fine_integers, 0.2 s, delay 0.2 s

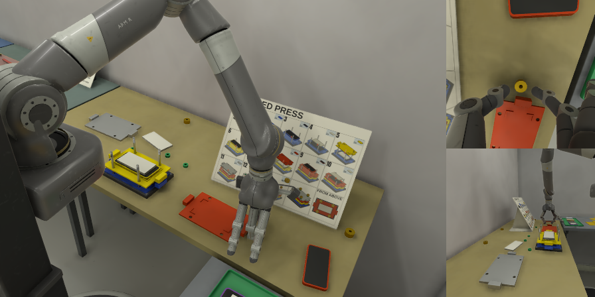R 358 -412 36, -3 -11 -99, -100 -3 3, 43, tips 0 -34 176, 30 124 157, 0 33 178, -30 124 158. Base. Camera -333 -577 794, 75 31 -58, 43 -90 7
35804,-41245,3590,21877,-21184,841,4326,0,-3403,17593,3034,12409,15749,0,3253,17810,-3034,12379,15788,0,0,0

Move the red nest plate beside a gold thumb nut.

35852,-40592,5281,27100,-14153,309,4926,0,-3733,17587,3034,12443,15718,0,3548,17805,-3034,12510,15733,-7,1,1
